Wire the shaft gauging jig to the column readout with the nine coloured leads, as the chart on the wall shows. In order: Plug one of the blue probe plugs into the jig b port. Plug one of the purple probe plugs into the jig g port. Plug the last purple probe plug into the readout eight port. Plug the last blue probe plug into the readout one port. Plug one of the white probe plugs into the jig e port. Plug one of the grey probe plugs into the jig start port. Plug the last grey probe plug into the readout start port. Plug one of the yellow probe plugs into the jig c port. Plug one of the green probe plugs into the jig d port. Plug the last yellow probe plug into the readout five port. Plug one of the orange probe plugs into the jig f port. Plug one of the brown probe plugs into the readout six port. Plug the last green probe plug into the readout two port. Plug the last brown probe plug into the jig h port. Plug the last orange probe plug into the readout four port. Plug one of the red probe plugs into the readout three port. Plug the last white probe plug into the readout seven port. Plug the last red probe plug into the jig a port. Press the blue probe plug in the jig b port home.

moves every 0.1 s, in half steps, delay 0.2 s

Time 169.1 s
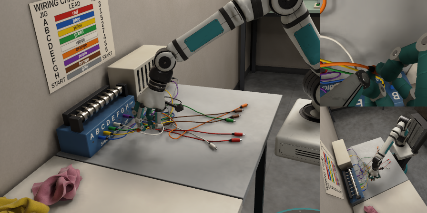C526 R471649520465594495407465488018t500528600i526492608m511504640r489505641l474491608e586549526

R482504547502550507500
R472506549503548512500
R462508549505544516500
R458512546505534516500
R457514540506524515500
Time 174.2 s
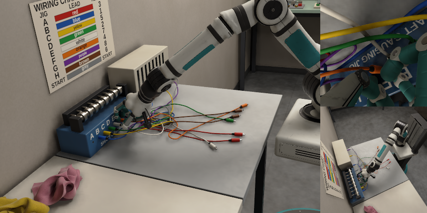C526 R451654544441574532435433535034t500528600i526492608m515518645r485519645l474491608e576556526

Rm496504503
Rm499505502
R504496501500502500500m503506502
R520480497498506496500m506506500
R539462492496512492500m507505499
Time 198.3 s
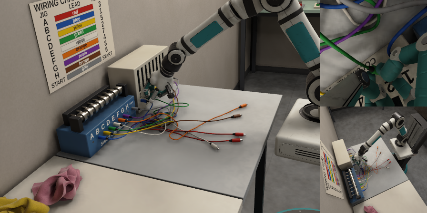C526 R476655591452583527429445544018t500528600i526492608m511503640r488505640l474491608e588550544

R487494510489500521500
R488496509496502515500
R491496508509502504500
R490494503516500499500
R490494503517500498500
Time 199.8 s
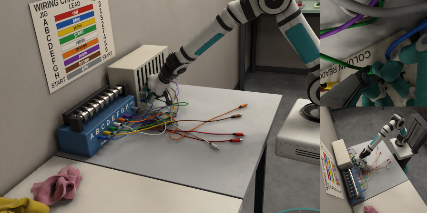C526 R472655593448574543431434529018t500528600i526492608m509496635r487500637l474491608e585551542

R491496508486500509500m484507498
hold
R503496500
R516496492
R518496493
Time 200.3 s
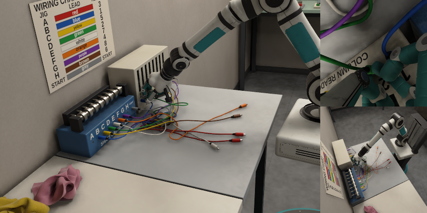C526 R472655594443575534435434537018t500528600i526492608m509495634r488500636l474491608e587550543

R511496496
hold
hold
Rm492502499r508501496
Rm503507500r497507500
Rm501509500r498509500
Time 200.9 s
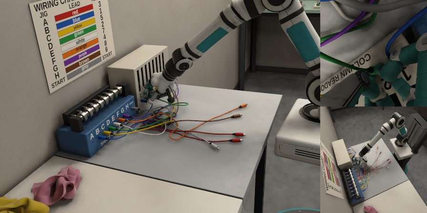C526 R474655592443575533435434537018t500528600i526492608m510502639r488506641l474491608e588549543

Rm500510500r499509500
Rm502510501r497508500
Rm506512506r497507504
Rm505507506r499503504
Rm502504504r501500503
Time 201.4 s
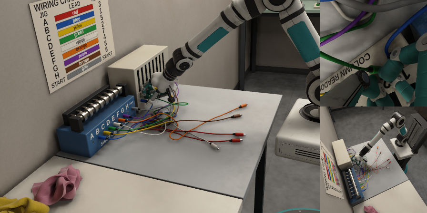C526 R474654592442575533435433537027t500528600i526492608m510512639r486516640l474491608e589549542

Rm501504504r501500503
Rm501505504
Rm501506504
Rm503509505
R504496501m505512505
R518480493497506498500m506514504
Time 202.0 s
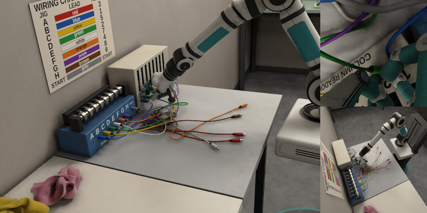C526 R474654592442574533435433537033t500528600i526492608m514517646r485520646l474491608e589549542

R533462483495512494500m506513502
R556458467493528490500m504508499
R572466459491542488500m498495498
R580474455492552491500m496491498
R582482455492558491500m495491499
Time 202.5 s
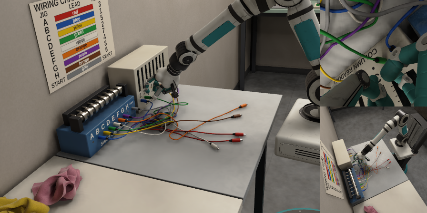C526 R485647586454580539440439552042t500528600i526492608m519530648r485520646l474491608e598544537

R582488455490560490500m497494499
R582494455489560491500
R581496456489562494500
R582498459491564496500
R579500462492564497500
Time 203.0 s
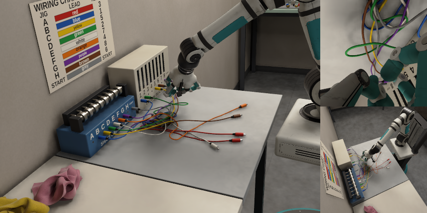C526 R508645574484586549474448582036t500528600i526492608m515520647r485520646l474491608e606541531

R576502463493564500500r501500501
R575504464493564500500
R573506467496564499500
R569508472496566499500
R567510475497568500500
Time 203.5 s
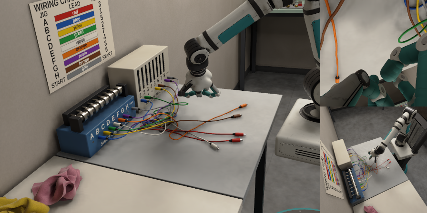C526 R528646564513589545525453585035t500528600i526492608m515520647r486520647l474491608e609541529

R564512479498568499500
R560514481500566497500
R552518484501566498500
R547522488502566497500
R540528493501562496500
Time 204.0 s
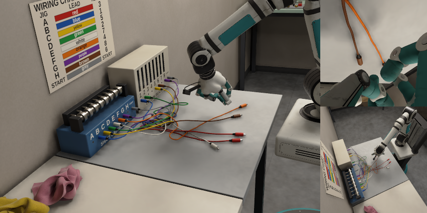C526 R545649557536589529570454554035t500528600i526492608m515520647r486520647l474491608e609541530

R531534499501556496500
R519538502501536496500
R509540502501514496500
R506528499
R503510500
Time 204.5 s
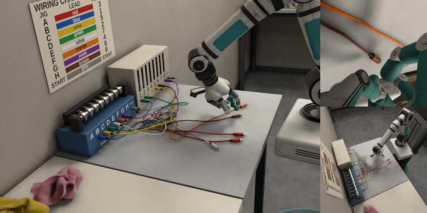C526 R552659556548587512584450522035t500528600i526492608m515520647r486520647l474491608e601543533

hold
hold
R502510501
R503520500499502502500
R503522500
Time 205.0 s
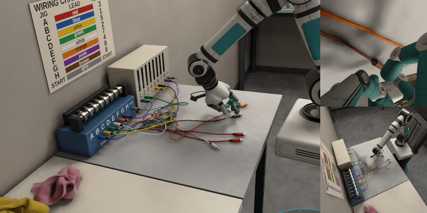C526 R552662556548587513584450522035t500528600i526492608m515520647r486520647l474491608e600543533

R502516501
R502508501
hold
hold
R503498500m495494500r505493500
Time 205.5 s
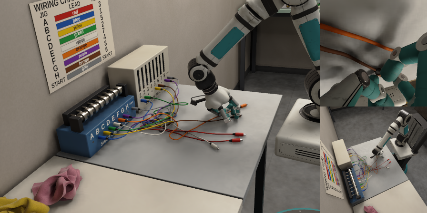C526 R552665556548587512584450521035t500528600i526492608m515520647r486520647l474491608e598544534

Rm492490496r508489495
Rm490486492r510486491
Rm490487491r510487491
Rm488489490r512489490
Rm485492490r515492490
Rm482494489r518494489
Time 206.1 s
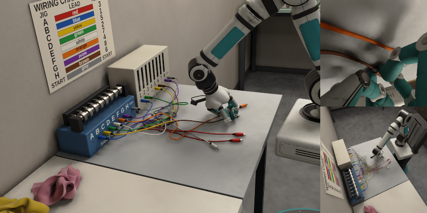C526 R552665555548587512584450521020t500528600i526492608m511508643r489507642l474491608e598544534

Rm482496491r518497491
Rm482497491
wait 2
R499476502499498504500
R493450500498494509500
R484432495496478512500
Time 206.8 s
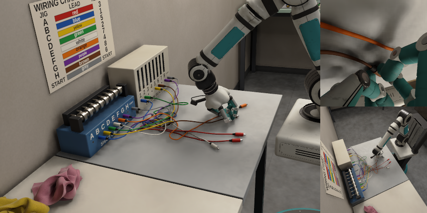C526 R552665555548587512584450521018t500528600i526492608m511506641r489505641l474491608e598544534

R470428493495460514500
R460432492493452515500
R456442494493450512500
R452452494493448510500
R449458494491446508500
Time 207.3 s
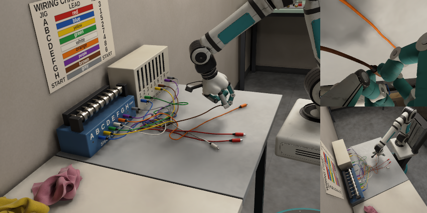C526 R544648554532593520579462549019t500528600i526492608m511506641r489505641l474491608e613540530

R448462493491446508500
R446468494492446507500
R444474497495446504500
R441480498495446504500
R440484497496444502500
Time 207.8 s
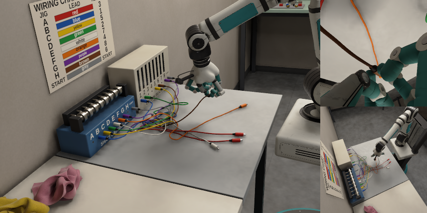C526 R529638553514596525546472584019t500528600i526492608m511506641r489505641l474491608e613540529

R441486498496444502500
R441490498499446502500
R440494499502446501500
R440500499502444501500
R440504502503444502500
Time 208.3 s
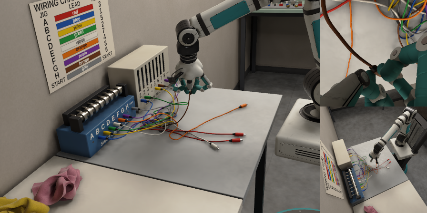C526 R511634552500597526498474597019t500528600i526492608m511506641r489505641l474491608e607541529

R439506504505446504500
R439510504506446505500
R439514504508446506500
R440518507510446507500
R441524508508446509500
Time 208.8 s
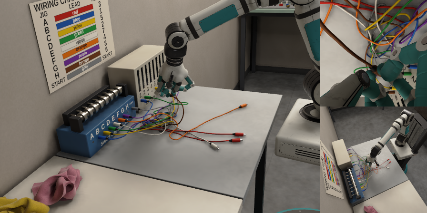C526 R493637552485595526451470582019t500528600i526492608m511506641r489505641l474491608e598544530

R441528508509448512500
R440534509509450514500
R439538511509452514500
R443542512508460516500
R450544512505470516500
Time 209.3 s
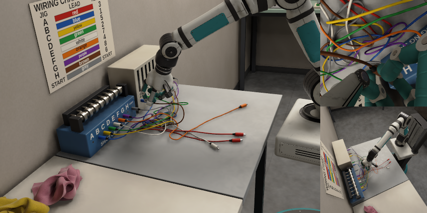C526 R475645555464591522422458547018t500528600i526492608m511506641r489505641l474491608e590548532

R461538511505484514500
R473526509503496510500
R489512504501500506500
hold
hold
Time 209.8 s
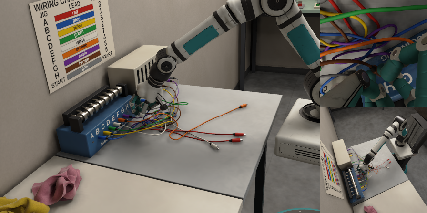C526 R463654557452586518419449530019t500528600i526492608m511506641r489505641l474491608e583551534

hold
R502498501
R499498502
R498498503498504499500
R496498502498506499500
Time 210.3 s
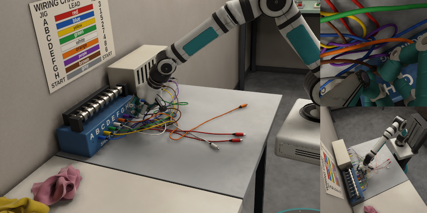C526 R463655557451585518420448530018t500528600i526492608m511506641r489505641l474491608e582552534

R495496504
R495498504
R496498505
R494498505496502505500
R492494507492504514500
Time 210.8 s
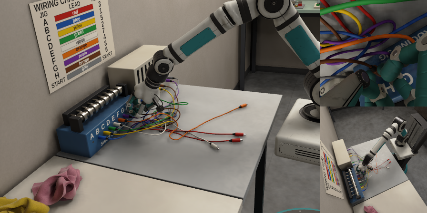C526 R461655558452586519420449532019t500528600i526492608m511506641r489505641l474491608e580553534

R491494508487502520500
R487496510483502525500
R487498510493502520500
R490496507508502506500
R490496503518500499500
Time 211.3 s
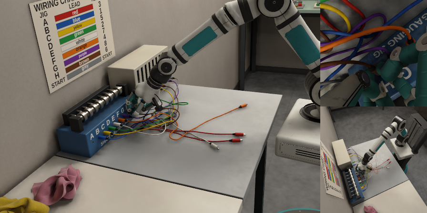C526 R458654560440579513430441539017t500528600i526492608m512501638r490499638l474491608e582552536

R490498503524500495500
R490496503530500490500
R490496503533500490500
R489496504529500492500
R491496506517500498500
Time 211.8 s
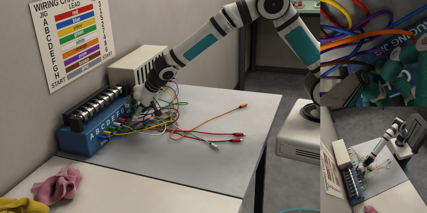C526 R458654560445579528426438527017t500528600i526492608m512500638r490497637l474491608e580553533

R491496508498500506500
R490496510484500511500
R490496510479500511500
R494496508481500511500
R492496507490500507500
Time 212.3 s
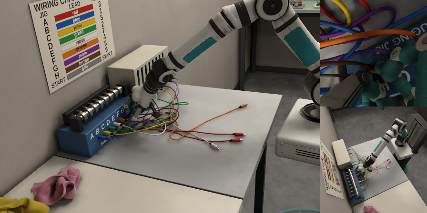C526 R456654560443577528427437527017t500528600i526492608m512499637r490496636l474491608e579554533

R499496502
R512496494
R519496492
R515496494m482501493r518500492
hold
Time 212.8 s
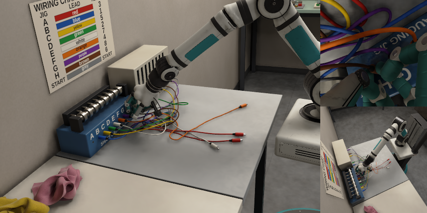C526 R458654560441577525429436530017t500528600i526492608m512504640r490502640l474491608e581552534

hold
Rm493501497r507500497
Rm504507500r497507500
Rm503508500r497508500
Rm503508500r498509500
Rm504507499r497508500
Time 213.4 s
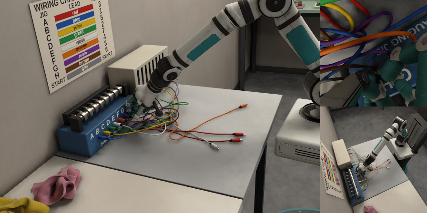C526 R459654559441577525429436530023t500528600i526492608m513510640r488507640l474491608e582552533

Rm504509503r495511504
Rm501506505r497508505
Rm498502503r500504504
Rm497500503r502501503
Rm499500502r504499502
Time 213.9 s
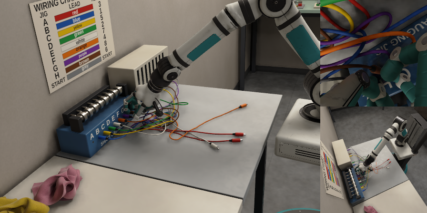C526 R459654559441577525429436530036t500528600i526492608m516520644r484519644l474491608e582552533

Rm500501502r502501502
Rr502501503
R506494502r499501501
R518478499498506496500r498501500
R535460497496514492500
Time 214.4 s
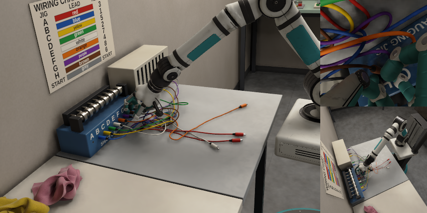C526 R459654559441577525429436530035t500528600i526492608m515520646r487520648l474491608e582552533

R559458495494532488500r499500499
R577466498493550487500m499500500
R586476503491558488500r501500500
R588484507490560490500
R591492509492562491500
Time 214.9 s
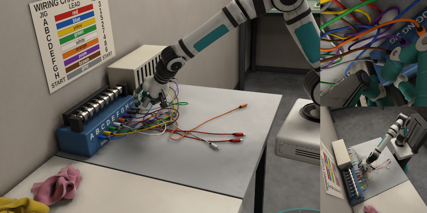C526 R475645559459583537438445556035t500528600i526492608m515520646r485520646l474491608e592546530

R593494510493562492500
R596498513492560494500
R596500516492560497500
R595502517494560498500
R595504517495560496500
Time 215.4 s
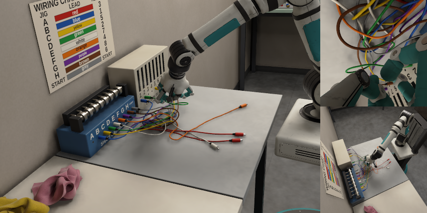C526 R501645562486588545476453585035t500528600i526492608m514520646r486520647l474491608e600543529

R597506518497560498500
R597508521498560499500
R599510523498560499500
R597512521498560499500
R595512524501560498500
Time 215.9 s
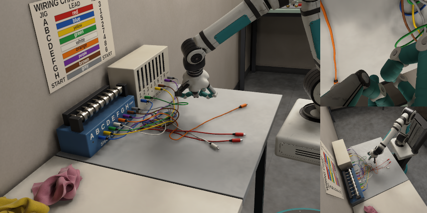C526 R524646566509589544520455587035t500528600i526492608m514520646r486520647l474491608e607541530

R595516524502560497500
R593520526502558497500
R592524525504556495500
R583528523504552495500
R568534519504544495500
